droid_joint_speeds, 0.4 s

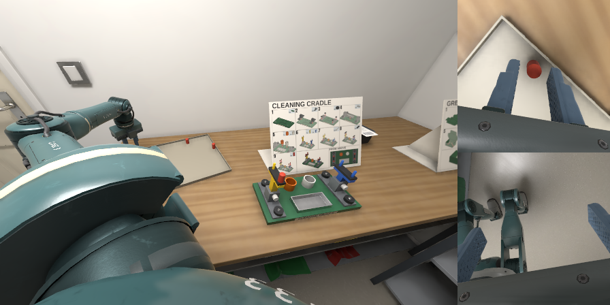R joints -4 124 30 113 131 -97 36, 329 -319 321, 0 0 -100, 0 -100 0, 110. L joints 93 109 -101 57 -99 74 -125, 127 825 54, -7 25 -97, 97 24 -1, 31. Torso joints 325. Base. Head 49 37. Camera 86 66 467, 52 61 -60, 76 -65 0

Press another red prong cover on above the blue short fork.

[0.00, 0.00, 0.00, 0.00, 0.00, 0.00, 0.00, 0.00, 0.01, -0.04, -0.17, -0.04, 0.09, -0.14, 0.02, 0.72, 0.000, 0.000, 0.000, 0.000, 0.00, 0.00]
